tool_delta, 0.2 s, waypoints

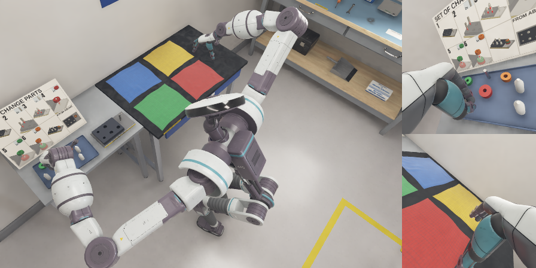R 97 1199 1405, 0 100 0, -87 0 49, 119, tips 21 -14 152, 30 130 154, 6 130 155. L -638 1262 579, 0 100 1, 96 1 -27, 0, tips 21 -46 152, 29 -60 153, 5 -70 155. Base. Camera 2158, 6 84 54, 100 -7 0

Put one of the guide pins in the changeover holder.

R500500500t500500500 L501500466t501485495i500508497m501509496 B500500500
